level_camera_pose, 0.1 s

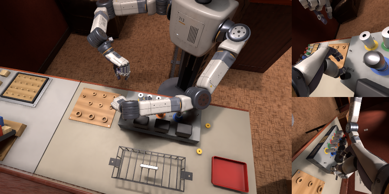R -150 647 469, -4 86 -52, 97 -9 -22, 12, tips 15 27 125, 15 66 125, 7 43 74, -10 41 66, -21 39 59. L -156 752 331, -14 99 -6, 52 3 -85, 30, tips 17 -28 124, 23 -73 125, 7 -73 125, -10 -40 66, -22 -39 60. Base. Camera 854, -4 88 47, 100 4 0
R462662367496586448597491478012t500500500i500500500m500500500r500500500l500500500 L461688333486599494552503415030t500500500i500500500m500500500r500500500l500500500 B500500500

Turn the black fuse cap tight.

L463689329486599495553503415037t502508501r500501499l500500499
